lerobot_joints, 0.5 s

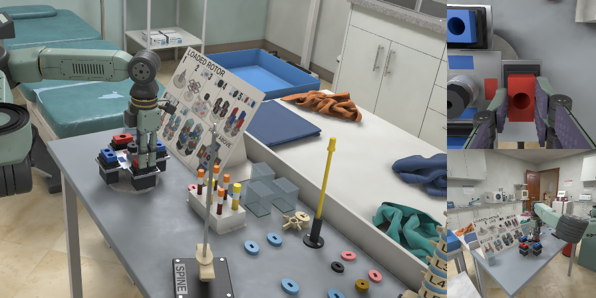R joints -89 99 79 121 76 94 -38, 586 182 110, 0 -1 -100, 7 -100 1, 26. Torso joints 618. Base. Camera 165 -917 788, 45 75 -48, 88 -47 8
{"j1.pos": -88.7, "j2.pos": 98.9, "j3.pos": 79.0, "j4.pos": 120.9, "j5.pos": 76.3, "j6.pos": 94.3, "j7.pos": -37.8, "grip.pos": 22, "t1.pos": 617.7, "forward.pos": 0.0, "left.pos": 0.0, "turn_left.pos": 0.0}

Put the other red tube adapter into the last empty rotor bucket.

{"j1.pos": -88.7, "j2.pos": 98.9, "j3.pos": 79.0, "j4.pos": 120.8, "j5.pos": 76.2, "j6.pos": 94.4, "j7.pos": -37.7, "grip.pos": 31, "t1.pos": 617.6, "forward.pos": -0.1, "left.pos": -0.1, "turn_left.pos": 0.0}
